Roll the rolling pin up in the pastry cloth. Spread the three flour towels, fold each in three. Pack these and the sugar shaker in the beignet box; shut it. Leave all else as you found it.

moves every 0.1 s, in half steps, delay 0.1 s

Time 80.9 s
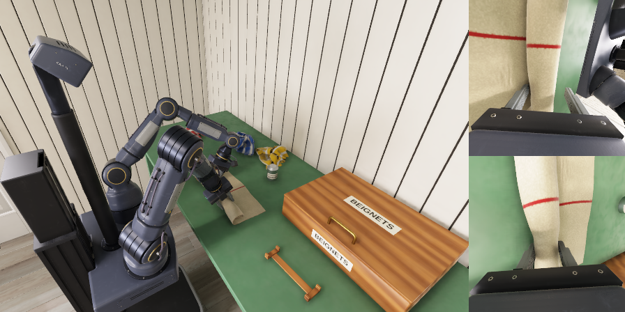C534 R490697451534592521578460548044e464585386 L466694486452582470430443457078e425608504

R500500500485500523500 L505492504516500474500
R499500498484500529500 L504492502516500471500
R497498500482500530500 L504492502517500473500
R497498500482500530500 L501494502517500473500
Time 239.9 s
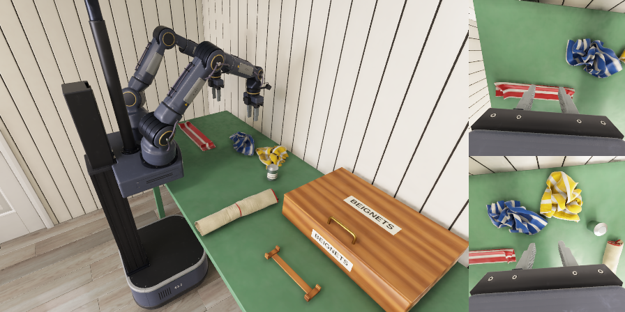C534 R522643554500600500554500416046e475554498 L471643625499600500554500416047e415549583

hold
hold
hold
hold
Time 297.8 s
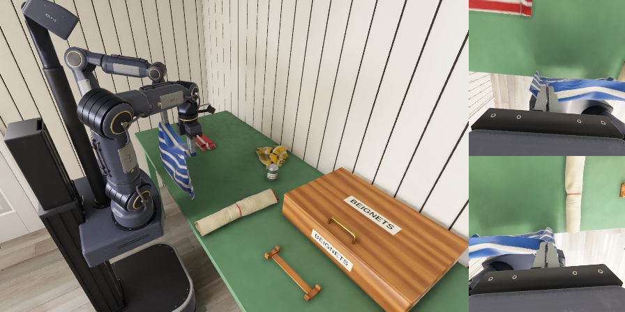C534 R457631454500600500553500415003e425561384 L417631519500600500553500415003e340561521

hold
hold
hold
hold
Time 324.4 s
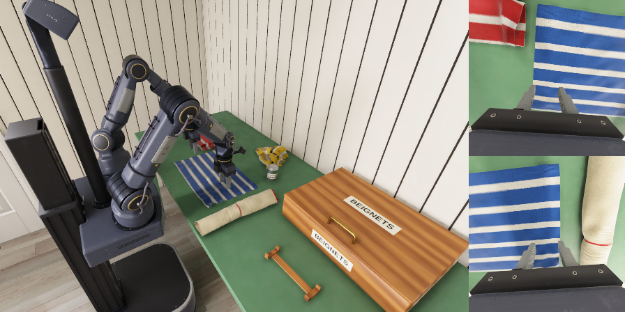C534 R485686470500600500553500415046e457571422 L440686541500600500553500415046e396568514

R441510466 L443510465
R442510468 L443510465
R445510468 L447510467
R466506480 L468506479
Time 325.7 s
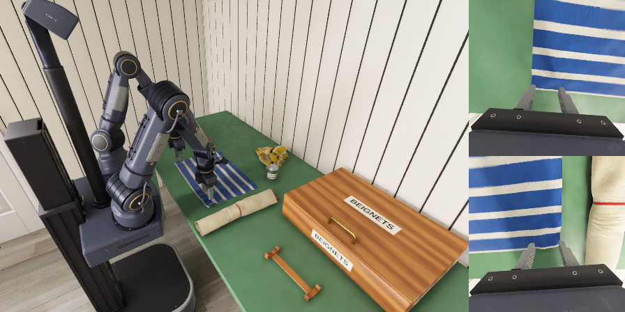C534 R468692460500600500553500415049e452568420 L423692531500600500553500415046e390564513

R490532493 L488530497
R491530494e517514520 L488530497
R495520496 L493522497
R498512497 L497512500
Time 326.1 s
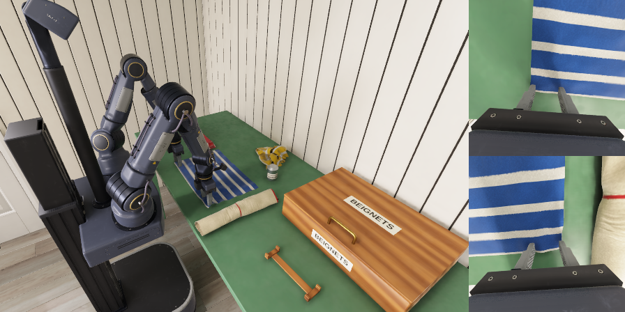C534 R466699459500600500553501415049e455570425 L421699531500600500553500415046e395568515

R499508498500500500497 L500508500
R499506498500500500509 L500506500
R499506498 L500506500
R497506500500500500505 L499506498500500500497
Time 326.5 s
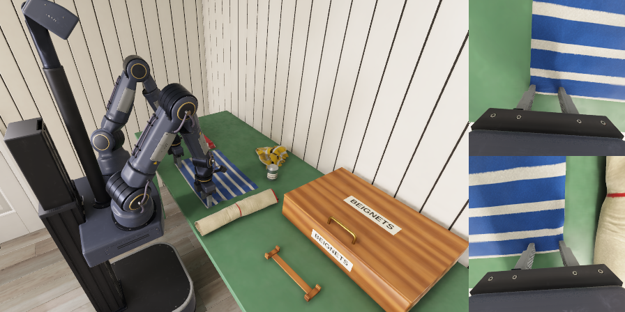C534 R466701458500600500553500415049e456571426 L420701531500600500553500415046e397569516

L500506497
R497506502500500500504 L500506497500500500494
L502506496
R497506502500500500504 L501506494
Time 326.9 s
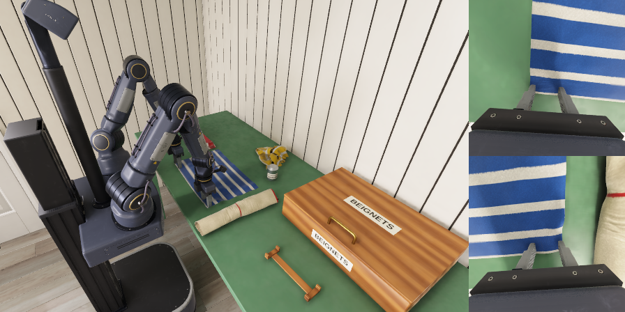C534 R466701459500600500553500415042e456571427 L421701530500600500553500415041e397569516

R495506504 L501506494500500500496
R496506501500500500505 L501506494
R496506501 L499506496500500500496
R496506501498500501506 L501506494
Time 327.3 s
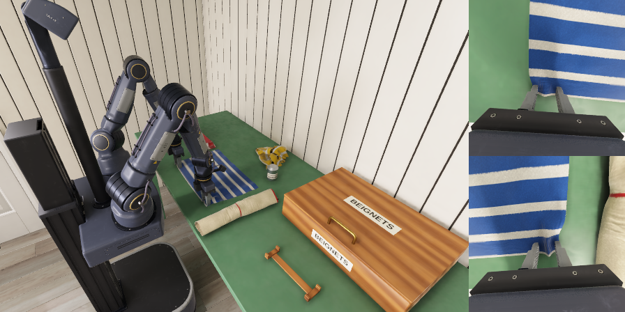C534 R466701459501600501553500415031e456571427 L421701529500600500553500415033e397569515

R495506504 L499506496500500500495
R494506502500500500506 L499506496
R495506504 L499506496498500501496
R496506501500500500496
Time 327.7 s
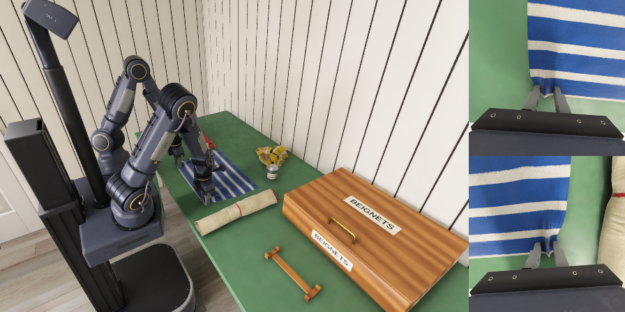C534 R465701460500600500553500415024e456571428 L422701529501600500553500415025e398569515

R497506502 L499506496500500500496
R496506501500500500495 L501506494
R497506502 L499506496500500500495
R496506501498500501496 L499506496
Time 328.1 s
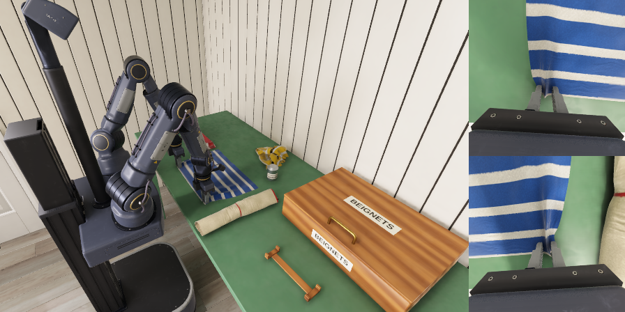C534 R465701461500600500553500415016e455571428 L422701528500600500553500415021e398569514

R497506502 L499506496500500500496
R497506502500500500496 L499506496
R495506504 L499506496500500500497
R496506501500500500497 L501506494498500501496
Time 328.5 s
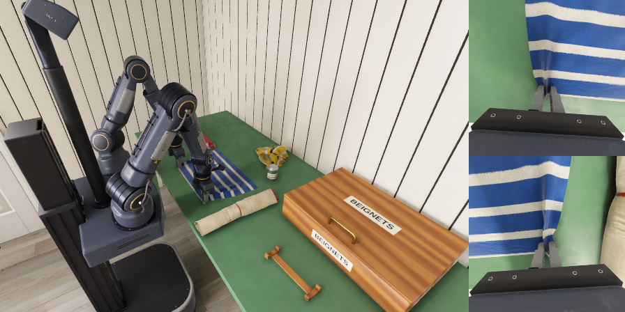C534 R464701462500600500553500415008e455571429 L423701527501600500553500415013e398569514

R496506501 L501506494498500501497
R497506502500500500497 L499506496500500500500
R495506504 L499506496500500500497
R495506504 L501506494
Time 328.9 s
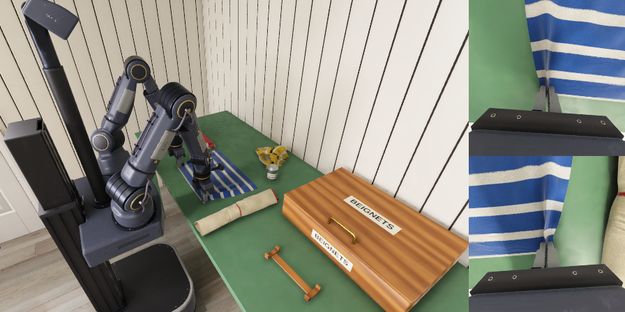C534 R464701462500600500553500415003e455571429 L423701527500600500553500415005e398569514

R497506502501500502504 L501506494500500500500
L499506496
hold
R497506500500500500500 L498506497500500500504
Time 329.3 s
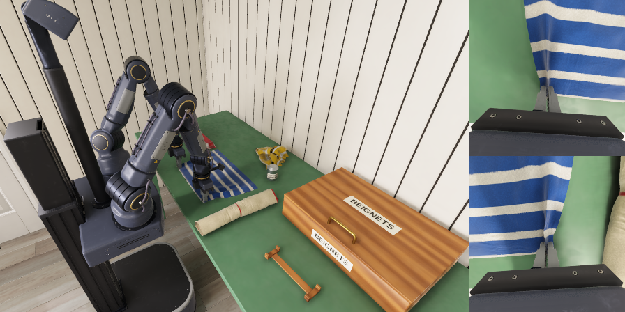C534 R464701462500600500553500415003e455572429 L423701526500600500553500415003e399569513

hold
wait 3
L497506500
hold
hold
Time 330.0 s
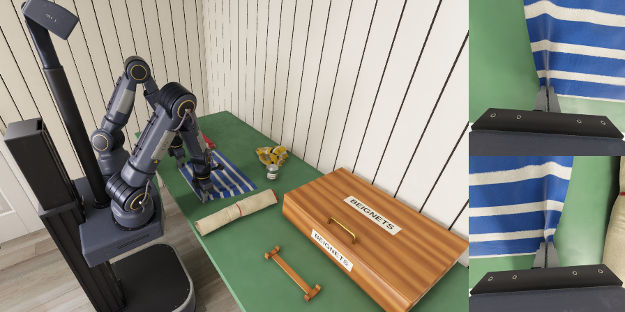C534 R463701462500600500553500415003e455571430 L423701526500600500553500415003e399569513

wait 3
R504490502 L504490502
R511472505 L511474505
R515462507 L515462507
R515460504 L515460507
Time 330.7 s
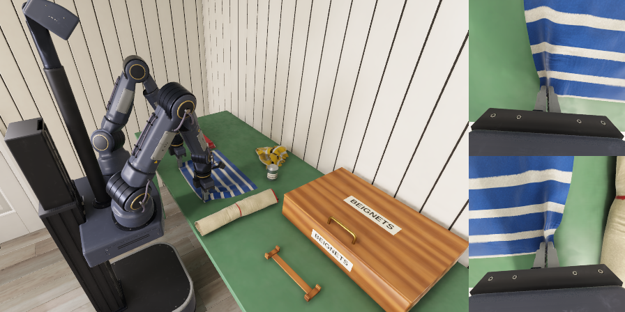C534 R465697463500600500553500415003e454570425 L425697527500600500553500415003e395567511

R515460504 L513460508
R516458506 L516460508
R524456512500500497500 L524456512502500499500
R531454519502500496500 L528452519502500496500
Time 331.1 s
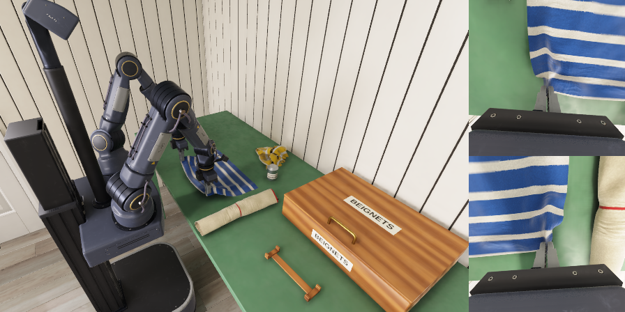C534 R468689464500600500553500415003e452568420 L428690529500600500553500415003e391564510

R532452521504500495500 L532452521504500495500e480490490
R532450521505500494500 L532450521505500494500e483492490
R532450521504500492500 L534450520505500494500e484492494
R532450521503500493500 L534450523503500493500e486494498
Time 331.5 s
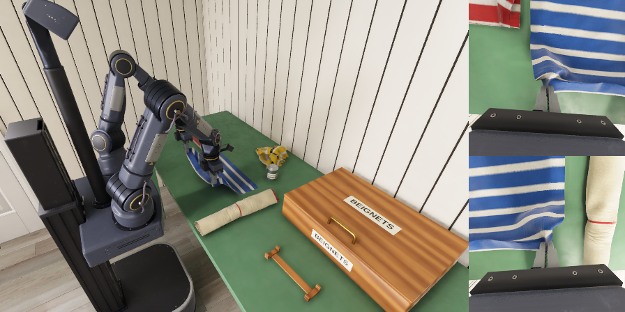C534 R476679469503600503553501415003e450566416 L435679533504600503553500415003e386562509

R534450523504500495500 L534452523503500493500e489496498
R532452521504500495500 L534452520504500495500
R534452520504500495500 L532450521504500495500
R534450520503500493500 L532450521504500495500
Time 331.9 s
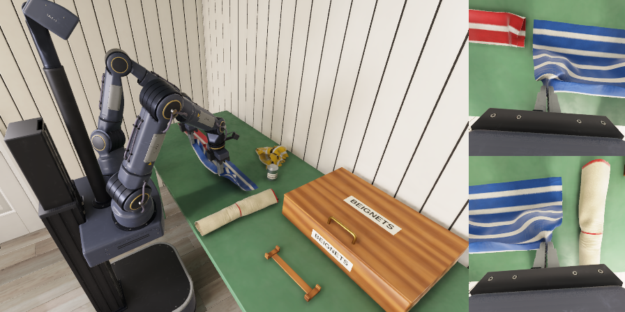C534 R483668474508600505553500415003e448565414 L443668538508600505553500415003e383561508

R532448521503500493500 L534450523505500494500
R532450521504500495500 L532452521505500494500
R532450521505500494500 L532450521503500493500
R534452523505500494500 L534450520503500493500
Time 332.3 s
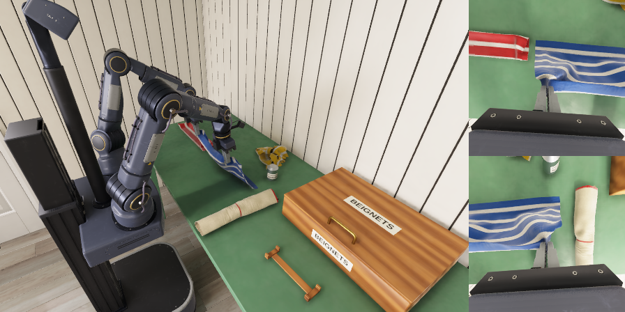C534 R491658478512599507553500415003e447564414 L450658543512599508553500415003e382561508

R532458521504500492500 L534458520505500494500
R535462521504500492500 L535462521505500494500
R535464521504500492500 L535466524504500492500
R535466524504500492500 L535466524506500491500
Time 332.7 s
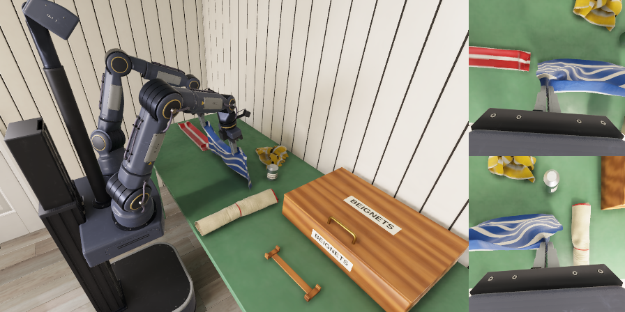C534 R500647484518598511553500415003e448565415 L459647548517598511553500415003e384561509

R534466523506500491500 L535466521506500491500
R535464521506500491500 L535464521506500491500
R535464521506500491500 L534464520504500492500
R534466523504500492500 L535466521504500492500
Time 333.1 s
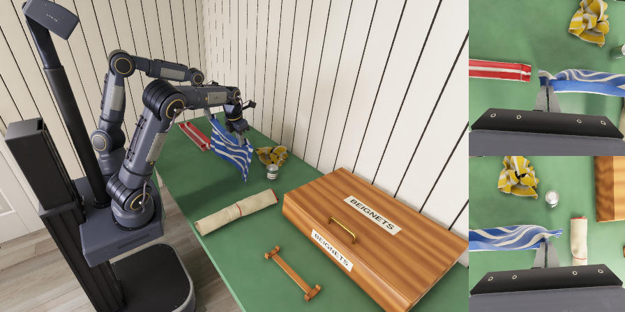C534 R507641488523596514553500415003e449566417 L466641553523596514553500415003e386562510

R535466521504500492500 L535466524506500491500
R534466520506500491500 L531466522506500491500
R518480512 L518478512
R505490504
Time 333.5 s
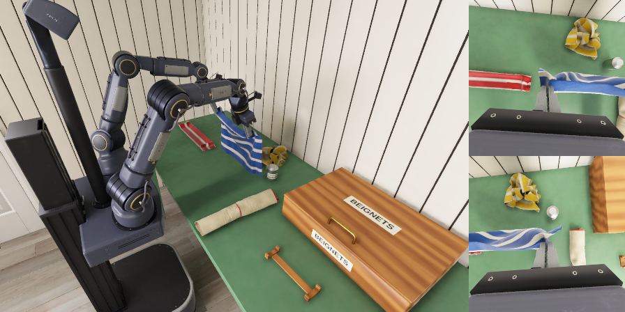C534 R515634493528594518553500415003e451567420 L474634557528594517553500415003e389564511

hold
hold
hold
hold
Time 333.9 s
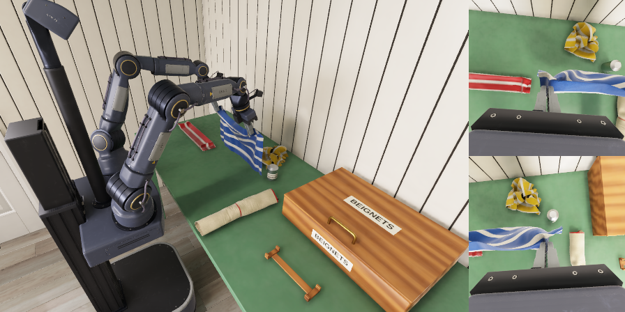C534 R515633494529594518553500415003e451567421 L475633558529594518553500415003e390564511

hold
hold
hold
hold
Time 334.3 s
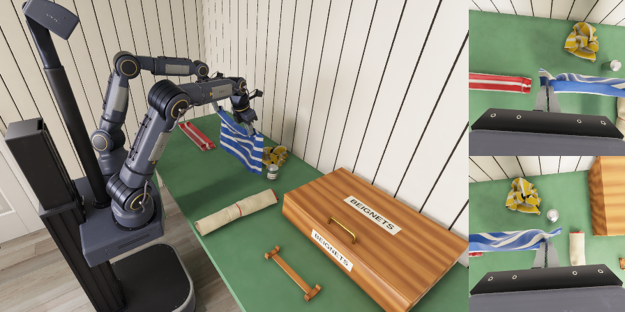C534 R515633494529594518553500415003e451567421 L475633558529594518553500415003e390564511

hold
hold
hold
hold
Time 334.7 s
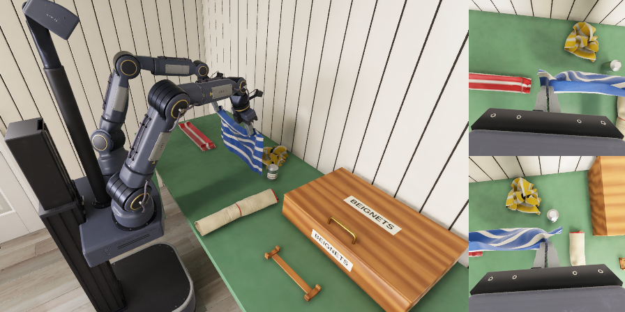C534 R515633494529594518553500415003e451567421 L475633558529594518553500415003e390564511

hold
hold
hold
hold
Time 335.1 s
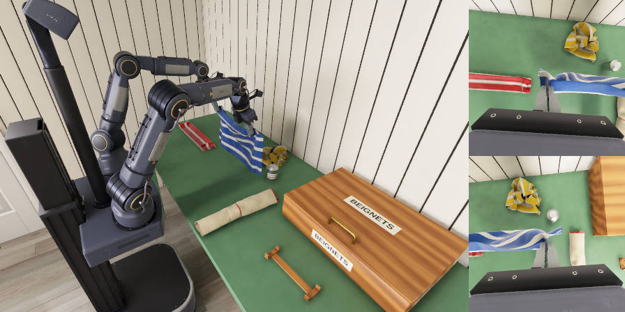C534 R515633494529594518553500415003e451567421 L475633558529594518553500415003e390564511

hold
hold
hold
R497494500 L499492498
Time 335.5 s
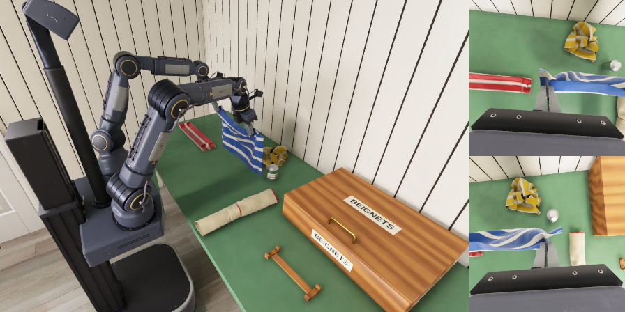C534 R515633494529594518553500415003e451567421 L475633558529594518553500415003e390564511

R497482500e504484499 L499480498e506484495
R499464498e504466499 L497464500e506466495
R499450498e503456500 L497452500e503456498
R497448500e501458502 L496448498e501458502
